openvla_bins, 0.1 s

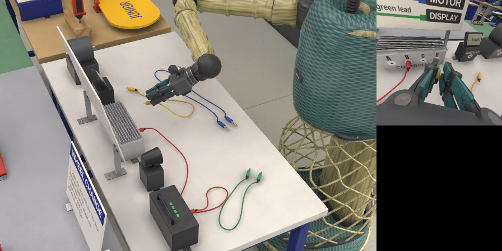R -125 -104 1915, -85 44 27, -5 -59 80, 13. Camera 1313, 2 -74 -67

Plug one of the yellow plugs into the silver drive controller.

138 142 117 129 114 120 0
